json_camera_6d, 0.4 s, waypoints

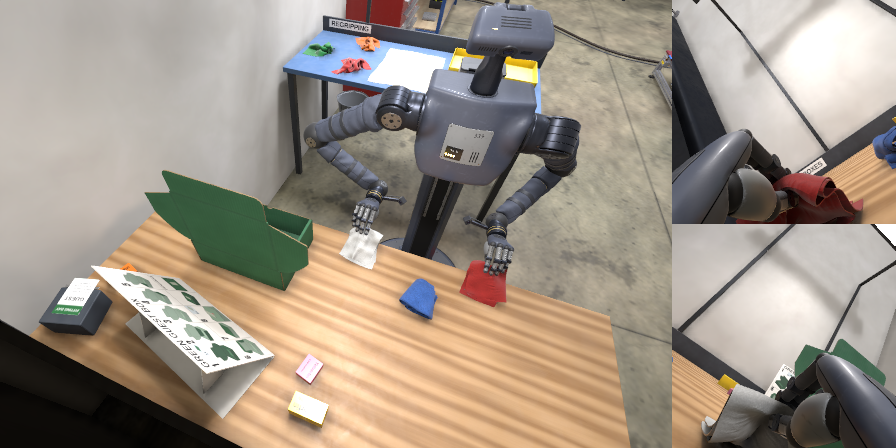R 100 25 1151, -33 93 -18, -14 -24 -96, 1, tips 16 36 125, 22 52 126, 4 51 126, -12 47 122, -28 49 109. L 484 146 1061, -33 93 -19, 14 24 96, 1, tips 14 -36 126, 21 -51 126, 4 -53 127, -13 -48 122, -27 -49 110. Base. Camera 962, 2 -65 -76
{"right": {"position": [0.100, 0.025, 1.151], "rotation": [0.934, 0.288, -0.210, -0.143, -0.237, -0.961], "gripper": 0.001, "thumb": [0.016, 0.036, 0.125], "index": [0.022, 0.052, 0.126], "middle": [0.004, 0.051, 0.126], "ring": [-0.012, 0.047, 0.122], "little": [-0.028, 0.049, 0.109]}, "left": {"position": [0.484, 0.146, 1.061], "rotation": [-0.933, -0.290, 0.211, 0.141, 0.245, 0.959], "gripper": 0.001, "thumb": [0.014, -0.036, 0.126], "index": [0.021, -0.051, 0.126], "middle": [0.004, -0.053, 0.127], "ring": [-0.013, -0.048, 0.122], "little": [-0.027, -0.049, 0.110]}, "base": [0.000, 0.000, 0.000]}

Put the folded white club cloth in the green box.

{"right": {"position": [0.085, 0.065, 1.041], "rotation": [0.999, 0.046, 0.016, 0.013, 0.055, -0.998], "gripper": 0.000, "thumb": [0.017, 0.053, 0.120], "index": [0.020, 0.041, 0.122], "middle": [0.004, 0.047, 0.123], "ring": [-0.012, 0.048, 0.122], "little": [-0.028, 0.049, 0.109]}, "left": {"position": [0.467, 0.179, 0.956], "rotation": [-0.795, -0.469, 0.384, 0.401, 0.069, 0.914], "gripper": 0.000, "thumb": [0.016, -0.056, 0.119], "index": [0.020, -0.041, 0.122], "middle": [0.004, -0.047, 0.123], "ring": [-0.012, -0.047, 0.121], "little": [-0.027, -0.049, 0.110]}, "base": [0.000, 0.000, 0.000]}
